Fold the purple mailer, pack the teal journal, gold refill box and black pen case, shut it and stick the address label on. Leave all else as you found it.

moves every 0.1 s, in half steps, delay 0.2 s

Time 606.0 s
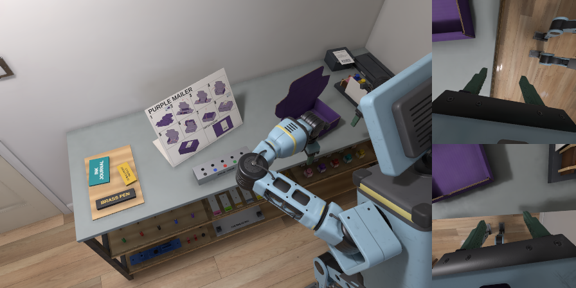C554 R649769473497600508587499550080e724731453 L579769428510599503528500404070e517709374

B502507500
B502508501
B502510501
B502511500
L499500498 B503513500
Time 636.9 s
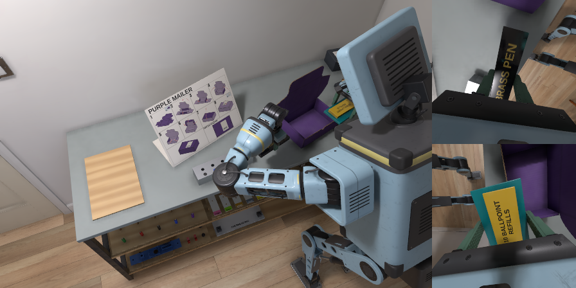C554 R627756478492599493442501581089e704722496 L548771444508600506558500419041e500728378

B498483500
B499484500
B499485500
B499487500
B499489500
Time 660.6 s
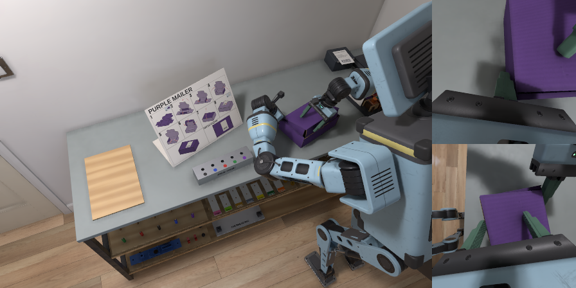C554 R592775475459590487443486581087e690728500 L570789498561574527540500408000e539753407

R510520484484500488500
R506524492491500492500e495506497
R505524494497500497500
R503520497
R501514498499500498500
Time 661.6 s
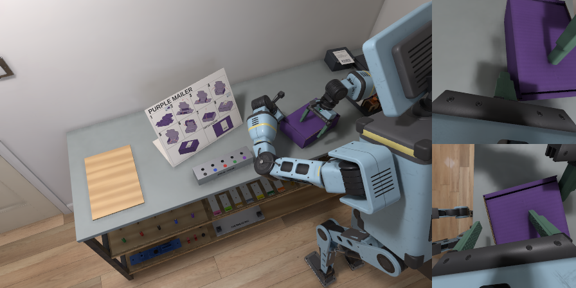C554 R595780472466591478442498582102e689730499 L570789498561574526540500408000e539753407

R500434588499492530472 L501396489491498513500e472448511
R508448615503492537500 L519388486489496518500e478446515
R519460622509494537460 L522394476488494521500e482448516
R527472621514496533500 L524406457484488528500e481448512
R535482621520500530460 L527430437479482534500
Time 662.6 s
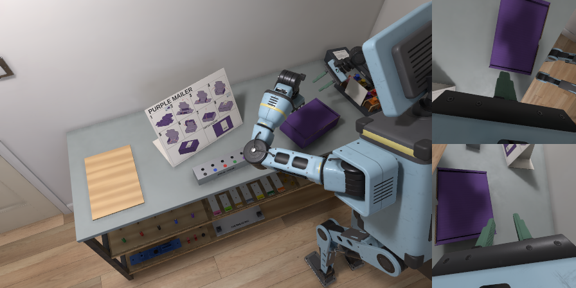C554 R608759524429570491447456572040e716729502 L571755477521597516560500420000e527733407

R580516603531508511497
R586518597531508507500e554506484
R589520592533508505500e552502484
R594522588534508502500
R597526583533510498500
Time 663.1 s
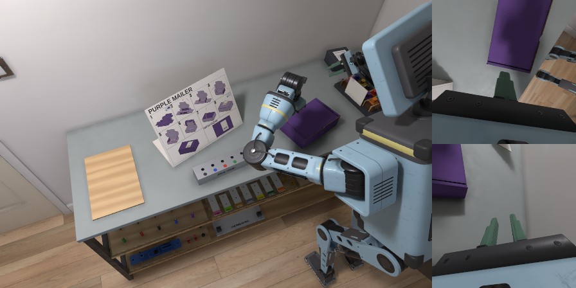C554 R629763551423562515457431559027e732732498 L571756476519597515560500420000e527733406

R602524580532510496500
R605526575534510494500
R608526571533510492500e538502480
R603524562531510491500
R566516538519506492500
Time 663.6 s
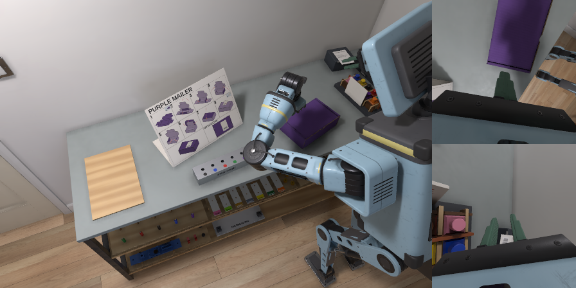C554 R656770573426555539458417538027e744735492 L571756476519597514560500420000e527734406

hold
hold
hold
hold
hold
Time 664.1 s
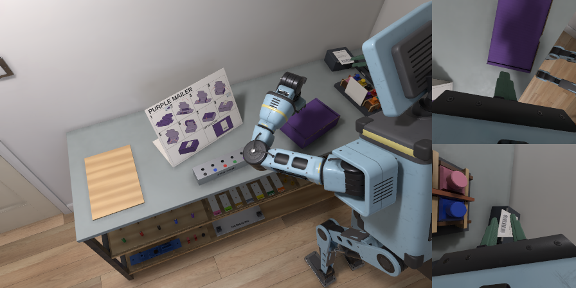C554 R667773580430553548456415530027e748735490 L571756476519597514560500420000e527734406

R500516508
R501532516
R499536523
R499530530
R497518537
R495506537
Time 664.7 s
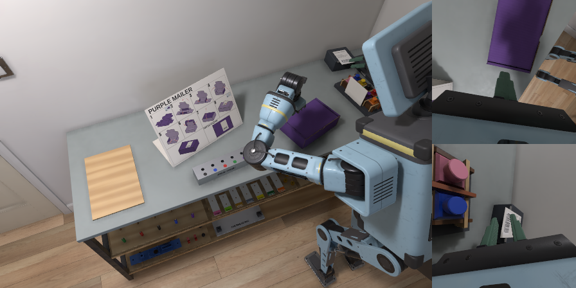C554 R668778583430553547456415530027e744738491 L571756476519597514560500420000e527733406

R497500524
R499500509502500499500
hold
R501500504501500502473
hold
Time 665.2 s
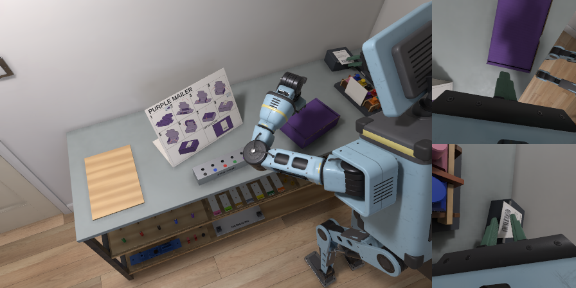C554 R667780589430553547456415530027e735739493 L571756476519597515560500420000e527733406

hold
hold
R499512496
R498496488496500495500
R498472480
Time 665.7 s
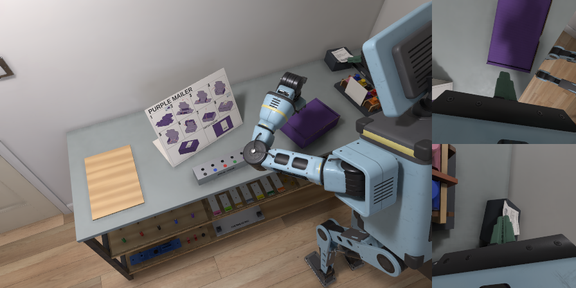C554 R667777590429551548458414529001e735739494 L571756476519597515560500420000e527733406

R494452475
R491438478e534464500
R487442477e528464502
R485444478
R485444478
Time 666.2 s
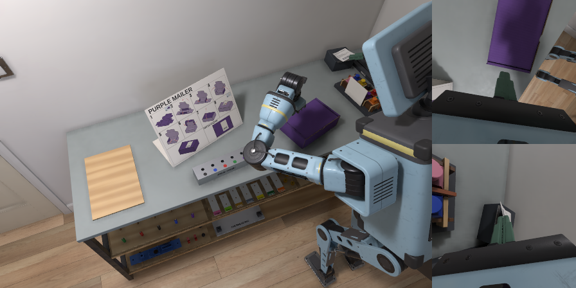C554 R665768586430553548456415530000e742734493 L571756476519597514560500420000e527734406

R478448477
R448474474501494502500
R414504466501490504500
R402518453502490506500
R408512440502490506500e478512505
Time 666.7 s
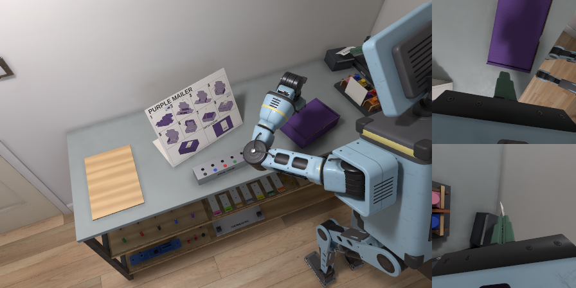C554 R658755580429553547456415529000e745729494 L571756476519597515560500420000e527734406

R421508426502488506500e490508501
R430502417504488505500
R438504408502490506500
R443502404502490506500
R447502401502490506500
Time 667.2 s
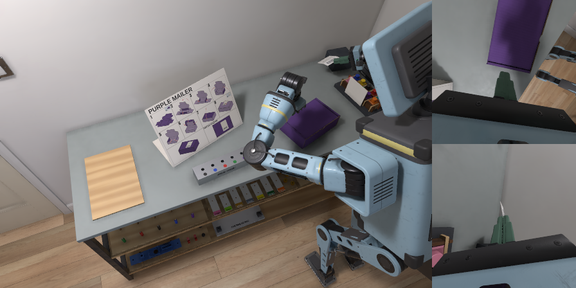C554 R635758562422548540458412523000e740732495 L571756476519597514560500420000e527733406

R450498400502488506500
R456498398502488506500
R460498397503488503500
R463498394503490503500
R468498395502490506500
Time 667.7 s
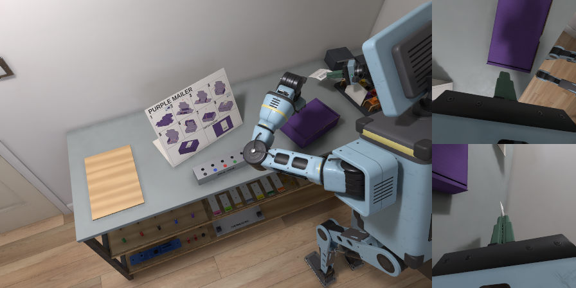C554 R621758536416543533461410517000e740739492 L571756476519597514560500420000e527733406

R471498394502488506500
R477496392502488506500
R481496391502490506500
R483496390502490506500
R485496390501488504500
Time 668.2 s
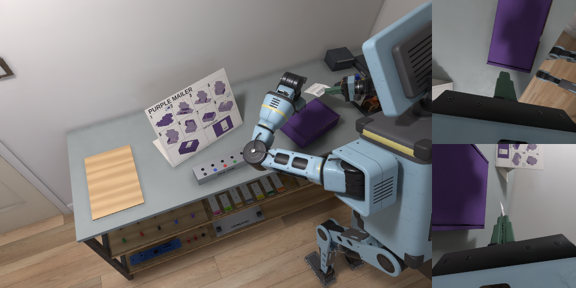C554 R613757507411538526463408511000e738749487 L571756476519597514560500420000e527733406

R487496397501490504500
R491498436501494504500
R495500478
hold
hold
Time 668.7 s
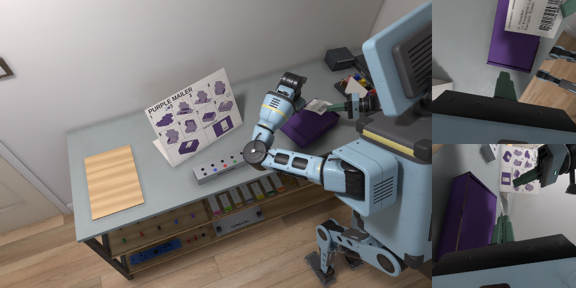C554 R610755481408534519467406507000e733759481 L571756476519597514560500420000e527733406

hold
R495526497 L523512520
R490552495 L544524541
R489562497 L555530550
R489560504 L553528551
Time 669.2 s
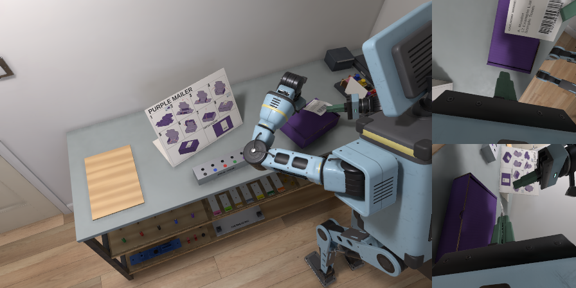C554 R609757480408534519467406507000e733760480 L572757478519597515560500420000e528734408

R490560509 L553528549
R493558511 L551528549
R496536507 L548534546
R499512502 L541544540
L527558525
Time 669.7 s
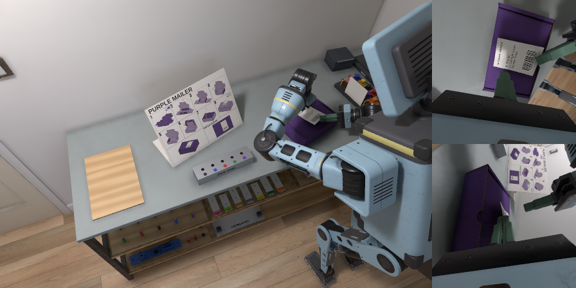C554 R606774481408534519467406507000e733766475 L587765491519597514560499420000e539737421

L512566511
L502552501
L500528500
R500500500 L500512500
hold
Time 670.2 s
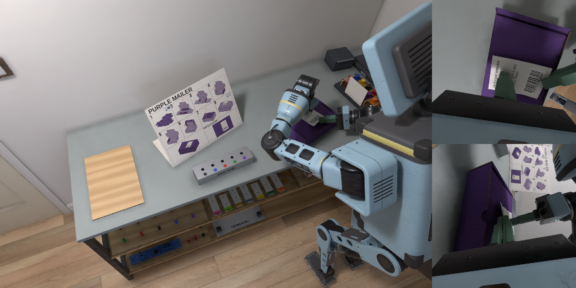C554 R606775482408534519467406507000e733766474 L593779497520597514560500420000e546743424

hold
R500496500500500500514
R500492500
hold
R505496494
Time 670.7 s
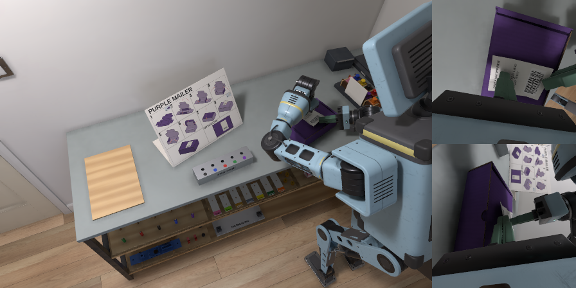C554 R606775482408534519467406507004e733766474 L593779497519597515560500420000e546743424

R527498473
R552494457500502500515 L498508501
R566488484499512498500 L498498499
R566480524500522500516 L503486495
R564478545500528500500 L519484473
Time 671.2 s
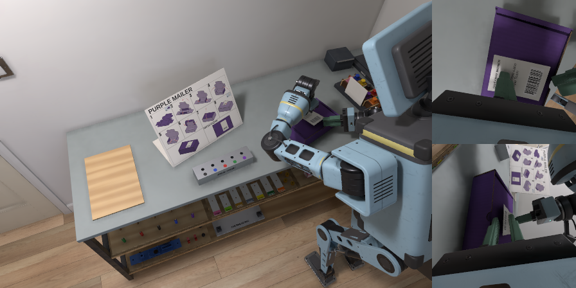C554 R612774476408534519467406507028e738766471 L593779497519597515560500420000e546743424

R560480544500526500500 L534494454
R537486526502516499500 L526512463
R514494510 L512522484
R501500504500502500500 L501516498
L500504500
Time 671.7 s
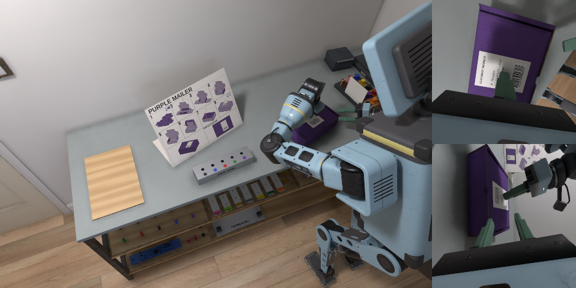C554 R627768484414534537469406513044e750764465 L598778490519597515560500420000e545745421

L500494500
L505484494
L521484473e493496498
L534496454
L526514463
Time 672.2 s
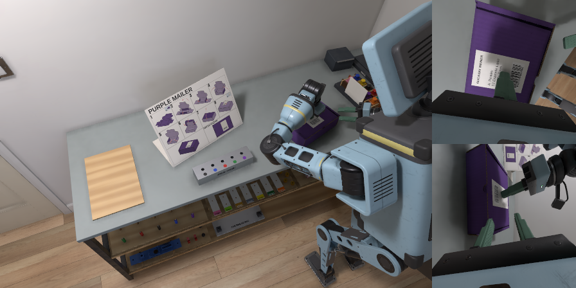C554 R627768485414534538469406514044e750764465 L599778489519597514560500420000e545745421

L512526484
L503522497
L500506500
L500492500
L499472498498502501518
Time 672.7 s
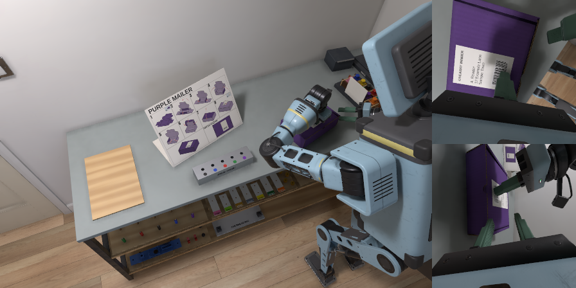C554 R627768484414534538469406514044e750765465 L604780482519597515560500420000e544747419

L495444491
L486428483500500500536
L473430466
L462442451500500500526e448454472
L455448443e440452460
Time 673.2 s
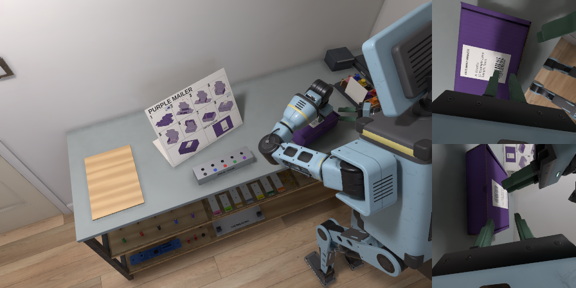C554 R627768485414534538469406514044e750765465 L603770480519597514560500420029e543743420

L458452446e448456460
L475472466e469472474
hold
L500502500
hold
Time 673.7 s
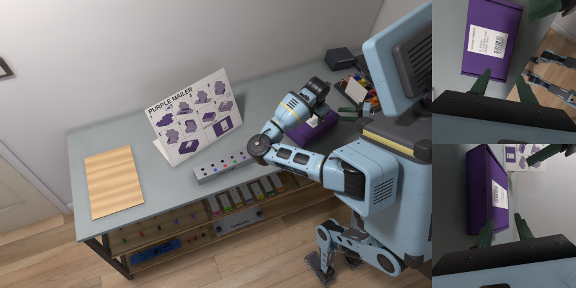C554 R627768484414534538469406514044e750764465 L593756468519597515560501420055e530733412

R498496501500500500503
R497474509
R496450520500500500504 L500500500
R494440529
R494440533500500500504
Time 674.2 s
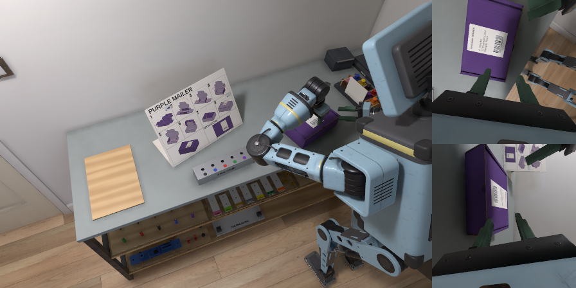C554 R627766485414534538469406514047e750764466 L593757468519597514560500420055e530733412

R495442537
R495448537
R497470524
R499490509
hold
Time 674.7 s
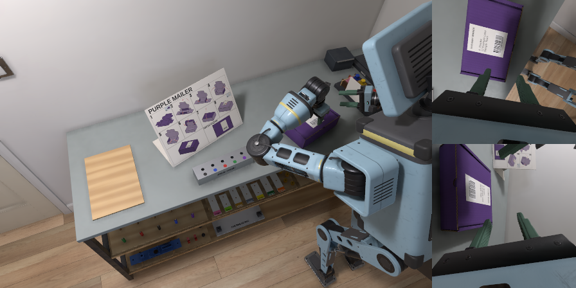C554 R626751494414534538469406514055e746756477 L593757468519597514560500420055e530733412

hold
hold
hold
hold
hold
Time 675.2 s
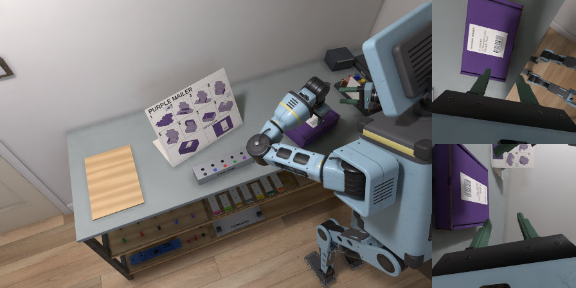C554 R625750496414534538469406514055e746755478 L593757468519597514560500420055e530733412

hold
hold
hold
hold
hold
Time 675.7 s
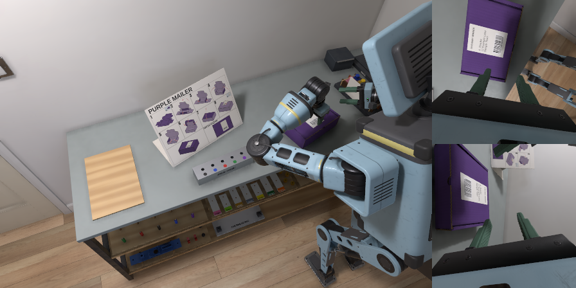C554 R625750495414534538469406514055e746755478 L593757468519597514560500420055e530733412

done
